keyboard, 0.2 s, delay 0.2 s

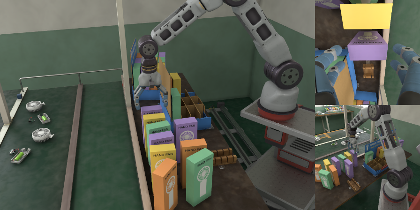R -50 620 1171, 1 100 0, -99 1 -15, 98, tips 18 -57 146, 18 57 146, -18 57 146, -18 -57 146. Base. Camera 834, -2 47 88, 100 4 0

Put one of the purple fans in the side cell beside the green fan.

> f14 x5 thumb 0 3 0 index 0 -4 0 middle 0 -5 0 ring 0 5 0
